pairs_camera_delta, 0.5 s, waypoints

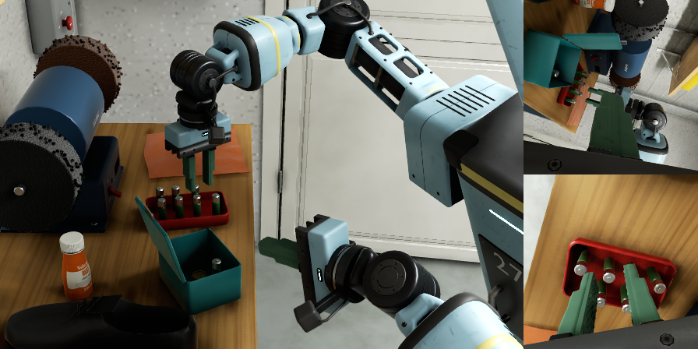R -114 11 1295, -2 86 50, -77 30 -56, 27. L 11 98 952, -72 -16 68, -14 -92 -36, 0. Camera 758, 2 -87 -50

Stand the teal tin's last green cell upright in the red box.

R: position x=+21 y=+51 z=-80 rotation rx=+0.5 ry=-28.5 rz=-16.8 | L: position x=+0 y=+0 z=+0 rotation rx=-0.4 ry=+0.3 rz=+0.5 grip=+1
